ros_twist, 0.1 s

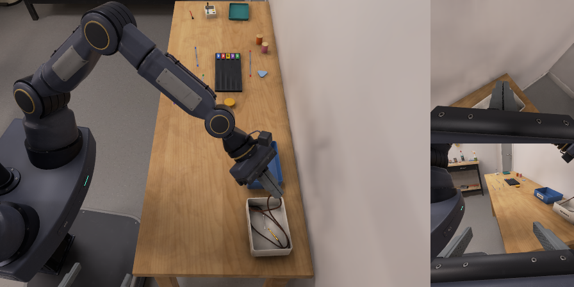R 360 -212 185, 5 95 -29, 100 -5 2, 110. L 725 32 227, 69 -39 -61, -49 -87 0, 1. Base. Camera 638 -365 926, -10 59 -80, 99 16 0

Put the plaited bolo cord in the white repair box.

right_twist: {linear: {x: 0.000, y: 0.000, z: 0.000}, angular: {x: 0.00, y: 0.00, z: 0.00}}
right_gripper: {position: 0.110}
left_twist: {linear: {x: -0.001, y: 0.003, z: -0.236}, angular: {x: 0.07, y: 0.10, z: -0.01}}
left_gripper: {position: 0.000}
cmd_vel: {linear: {x: 0.000, y: 0.000}, angular: {z: 0.00}}
